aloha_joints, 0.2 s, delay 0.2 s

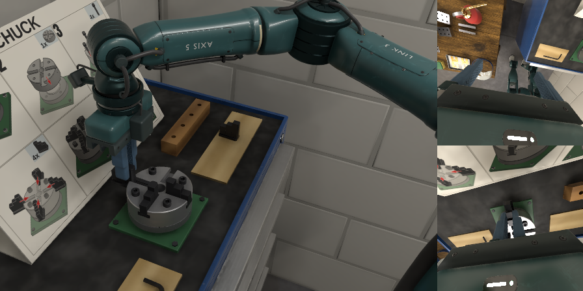R joints 97 28 -95 73 -84 90 -135, 557 -154 83, 0 0 -100, 1 -100 0, 12. L joints -32 138 50 92 130 -95 37, 435 259 285, 0 0 -100, 0 -100 0, 110. Torso joints 442. Base. Camera 245 276 552, 27 -73 -63, -92 -38 6
[-0.552, 2.409, 0.881, 1.606, 2.263, -1.653, 0.642, 1.00, 1.686, 0.483, -1.655, 1.280, -1.461, 1.567, -2.358, 0.11, 0.442, 0.000, 0.000, 0.000]

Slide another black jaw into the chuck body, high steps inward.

[-0.552, 2.408, 0.881, 1.606, 2.263, -1.654, 0.642, 1.00, 1.693, 0.532, -1.652, 1.388, -1.459, 1.569, -2.299, 0.00, 0.442, 0.000, 0.000, 0.000]
